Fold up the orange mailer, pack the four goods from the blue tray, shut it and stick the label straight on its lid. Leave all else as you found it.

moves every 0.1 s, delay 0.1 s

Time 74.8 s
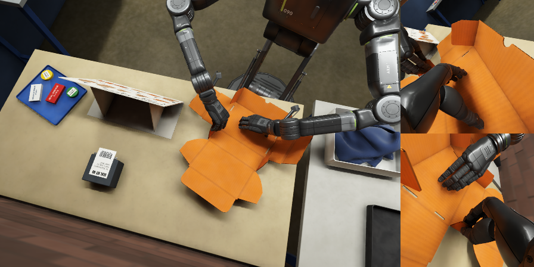C571 R515742347481595474583501444000t515539624i521551625m505551625r488551622l471549609e478679441 L558754347497600501582503444096t516513623i521394624m504392625r488394621l473398604e651685338

R513501517 Lt501495502
R514503517i499480490r500492495l502498500 Lm497503502
R514507517 Lt501495502
R514512517e498503508 Lm495504502
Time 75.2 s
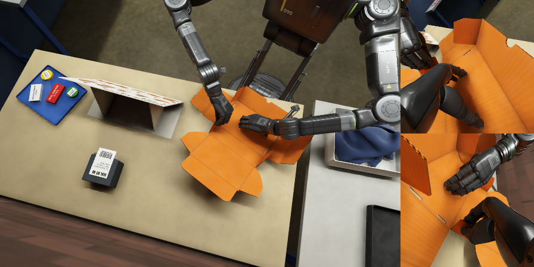C571 R518742352478592468583500444000t515539624i520551625m505551625r488549621l472549609e475679447 L558754347497600501582503443096t515513623i521394624m507391625r488394621l473398604e651685338

R513516518 Lm495505502
R511521517 Lm494506502
R509526515i499479489m500491496r502495498l500498499
R506525512i499478488m500490495r502497499 Lm494507503
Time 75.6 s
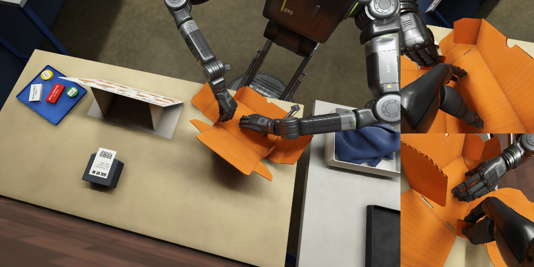C571 R523745358478592466583500444000t513539623i520551625m505550624r487549620l473549609e475680449 L558754348497600501582503443096t514512623i521394624m506390625r488394621l473398603e651685338

R502520507 Lm494508503
Lm494509503
hold
Lm494510502
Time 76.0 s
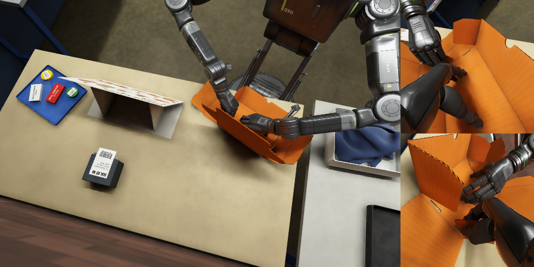C571 R525749360478592467583499444000t514540623i521552625m504550624r488549621l473548609e475683451 L558754348497600501582503442096t514512623i521394624m505391625r488394621l472398603e651685338

R498509501 Lt503495501
R498506501 Lm494511502
R499505502 Lt504495502
R500506503 Lm495511503
R501507503t507538478l502499499 Lm495511503
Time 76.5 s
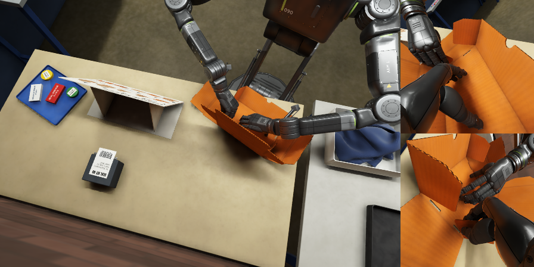C571 R525748360478592467583500444000t514540623i521552625m504551624r488550621l473548609e475683451 L558754348497600501581503442096t514513622i521394624m504392625r488394621l472398603e651685338

Lt503494502m495511503
Lt503494502m495512503
hold
Lt503494502
L503513497m495513502
R501506503r500496498l500499500 Lt503493502m496513502
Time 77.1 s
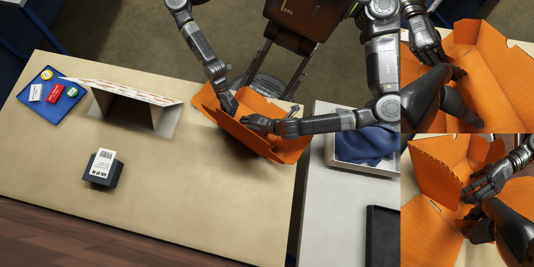C571 R525748360478592467583500444000t514540623i521552625m504551624r488550621l473549609e475683451 L558754348497600501581503442096t515513623i521394624m503393625r488394621l472397603e651685338

hold
hold
R501506503
Lm497513503
hold
Lt502492502m497514503
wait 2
Lt502491503m497515503
hold
Lt502490503m498515503
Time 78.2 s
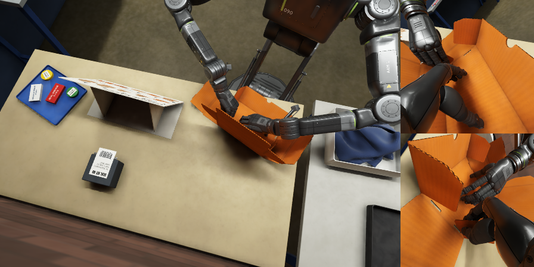C571 R525748360478592467583500444000t513540623i521552625m504551624r488550621l473549609e475683451 L558754348497600501582503442096t515513623i521394624m503392625r488394621l472397603e651685338

L503512498t502492502i500504501m498513502r500502500l500501501
R501506503 L505498498t500492502i500508501m500509501r500506500l500504502
L508478498t500494502i500508501r500507500l500505503
L511459497499499498500t500493500i500506500m502509499r500510500l500507503
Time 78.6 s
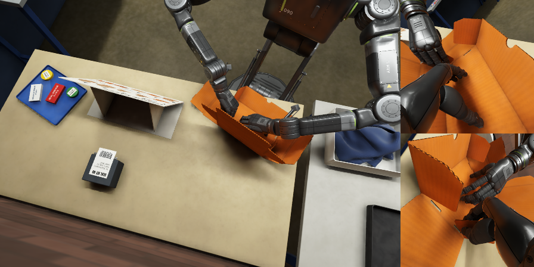C571 R525748360479592467583499444000t513540623i521552625m504551624r488550621l473549609e475683451 L559753347498600501582502443096t515509624i521399625m502396626r488396621l472399604e652685338

L514450496498500500500t499495500i500506500m501504499l500507503e518473496
L521451492497502502500t499490500m501508500r500506500e525473498
L527453488496503503500t500491500i500505500m500505500r500506500l500503501
L533462488496503502500t500492500i500505500m500505500r500506500l500502501
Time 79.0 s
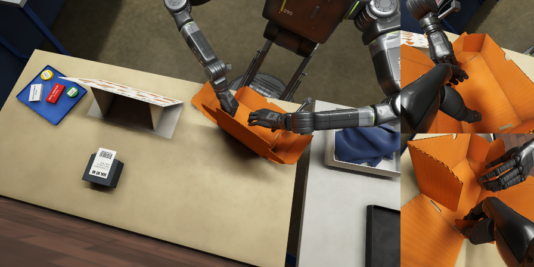C571 R525748360479592467583499444000t514540623i521552625m504551624r488549621l473549609e475683451 L565735345498600498582500442079t515500625i521407625m504406625r488406621l473410609e660674336

L539471490497503502500t500498500i500505500m500505500r500506500
L546486494i500501500m500501500
L551498497t500489500i500506500m500503500
L539503499500500499500t500499500i500502500m500503500
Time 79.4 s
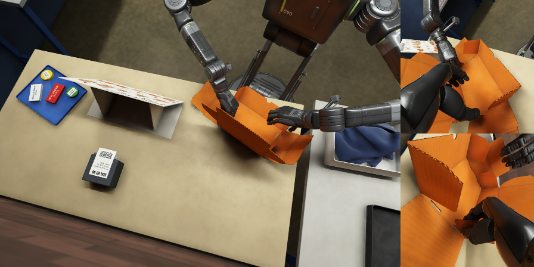C571 R525748360479592468583500444000t514540623i521552626m504551624r488549620l473549609e475683451 L581723340494600493579500439067t515494625i521412625m504412625r488413621l473412609e677669341

L517502500t500494500i500505500
Lt500504499i500499500m500501500
hold
hold
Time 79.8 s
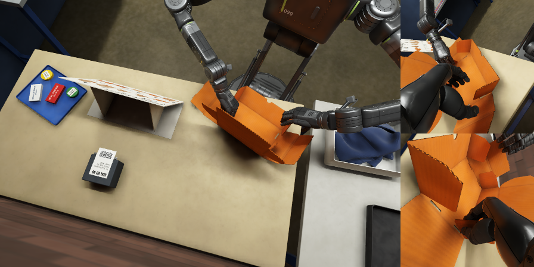C571 R525748360478592468583500444000t514540623i521552626m504551624r488549620l473548609e475683451 L592724340495600493579500439058t515489625i521416625m504414625r488414621l473412609e686669345

hold
R500507503 L501516502495500504500e506501504
R500508503 L501532503491500507500t500497500i500503500m500503500r500503500
L500536505490500508500t500493500m500502500l500503500
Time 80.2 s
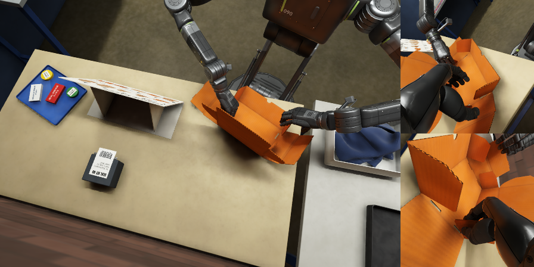C571 R525749360479592468583499444000t514540623i521552626m504551624r488549620l473548609e475683451 L592726340493599491579500439063t515492624i521415625m504414625r488414621l473412609e686669346

L496531505492500506500t500497500i500502500m500502500l499500500
L490521506495501504500t500495500i500505500m500505500r500505500l499504499
L486513506t500496500i500505500l500509499
L490506504500500500500i500505500m500505500r500505500
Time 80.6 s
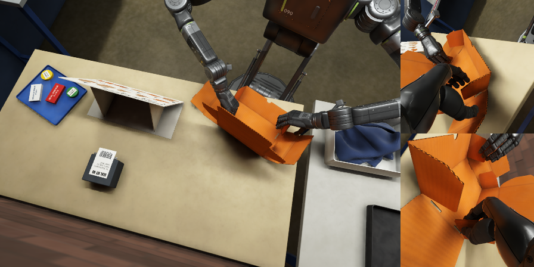C571 R525749360478592467583500444000t514540623i521552626m504551624r488549620l473548609e475683451 L590739342484597479579500439054t515487624i521418625m504417625r488418621l472414610e688673347

Lt500496500i500504500m500505500r500504500l500504500
L499499501t501488498i500507499m500504499
Lt500499500i500502500m500502500l500503500
Lt500497500i500504500m500505500r500504500l500505500
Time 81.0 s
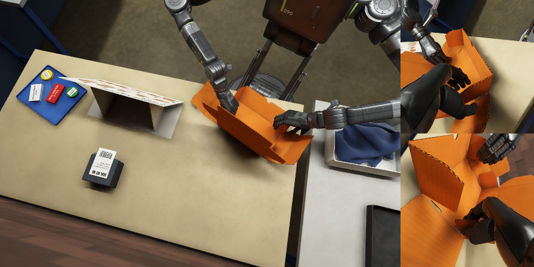C571 R525749360479592467583500444000t514540623i521552626m504551624r488549620l473548609e475683451 L587741342484597479579500439041t515480624i521425625m504424625r488423621l472422609e686674346

Rt506537478i498476487 Lt499499501i500504500r500504500l500505500
Lm500505500r500504500l500505500
R499507503 Lt500497500i500504500m500505500r500504500l500505500
Lt500497500i500504500m500505500r500504500l500505500
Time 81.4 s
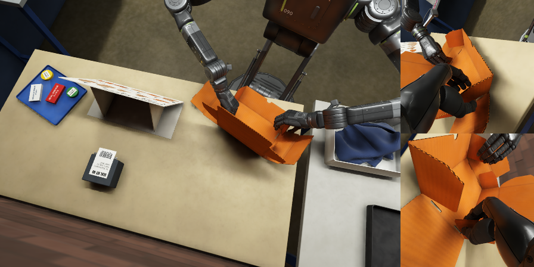C571 R525749360479592467583500444000t513540623i520552625m504551624r488549620l473548609e475683451 L587741343484597479579500439032t515477624i521430625m504429625r488427621l472428609e686674346

Lt500497500m500505500r500504500l500505500
Lt500497500i500504500m500505500r500504500l500505500
Lt500497500i500504500m500505500r500504500l500505500
Lt500496500i500504500m500505500r500504500l500505500
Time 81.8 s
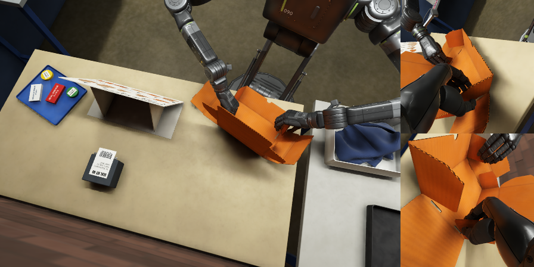C571 R525749360479592467583500444000t513540623i520552625m504551624r488549620l473548609e475683451 L587741343484597480579500439024t515474624i521434625m504435625r488432621l472434609e686674346

Lt500496500i500504500m500505500r500504500l500505500
Lt500496500i500504500m500505500r500504500l500505500
Lt500496500i500504500m500505500r500504500l500505500
Lt500496500i500504500m500505500r500504500l500505500
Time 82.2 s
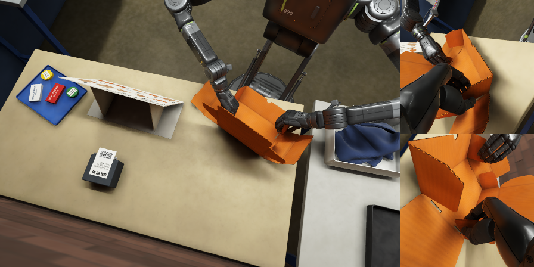C571 R525749360479592467583500444000t513540623i520552625m504551624r488549620l473548609e475683451 L587741343484597480579500439014t515469624i521439625m504442625r488438621l472441609e686674346

Lt500496500i500504500m500505500r500504500l501505500
Lt500496500i500504500m500505500r500504500
Lt500496500i500505500r500504500
Lt500495500i500505500r500504500
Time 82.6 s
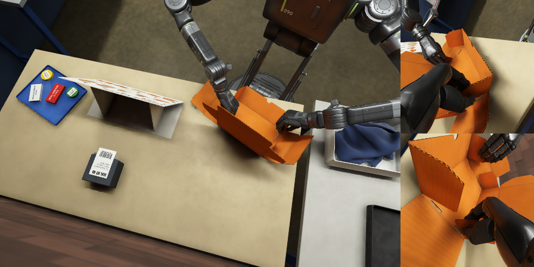C571 R525749360479592467583500444000t513540623i520552625m504551624r488549620l473548609e475683451 L587741343484597480579500439004t515465624i521444625m504448626r488443621l473447609e686674346

Lt500493498i500503499m500502499r500506500l500502500
L499500500t502478491i499510495m500507496r500508500l500503500
Lt505465481i498517491m501511494
Lt505462477i498520489m501513492r501505497
